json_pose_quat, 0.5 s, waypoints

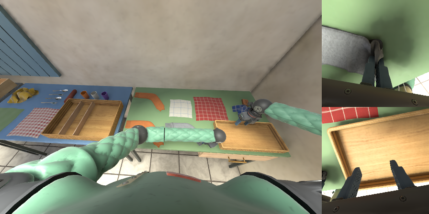R 521 -599 962, 0 0 -100, 0 -100 0, 58. L 441 -342 815, 18 12 -98, -82 -54 -22, 5. Base. Head 0 52. Camera 135 -10 1667, 61 0 -79, 0 -100 -1
{"right": {"position": [0.521, -0.599, 0.962], "rotation": [0.000, -1.000, 0.000, 0.000], "gripper": 0.058}, "left": {"position": [0.441, -0.342, 0.815], "rotation": [0.098, -0.875, 0.472, -0.051], "gripper": 0.005}, "base": [0.000, 0.000, 0.000], "head": [0.000, 0.907]}

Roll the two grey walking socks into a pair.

{"left": {"position": [0.443, -0.341, 0.820], "rotation": [0.055, -0.880, 0.470, -0.030], "gripper": 0.000}}
